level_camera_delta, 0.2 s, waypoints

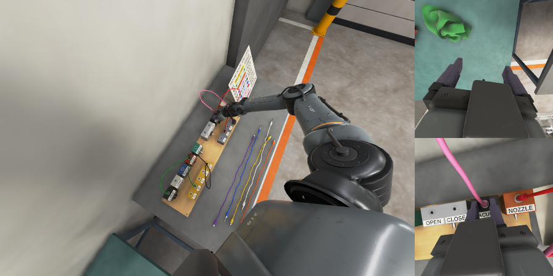R 59 877 519, -50 82 28, 48 -1 88, 28. L -447 753 -495, 0 100 0, 71 0 71, 94. Base. Head -45 68. Camera 975, 0 93 37, 100 0 0

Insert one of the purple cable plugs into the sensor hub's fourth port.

R506488496500500500500 L500500500 B500500500
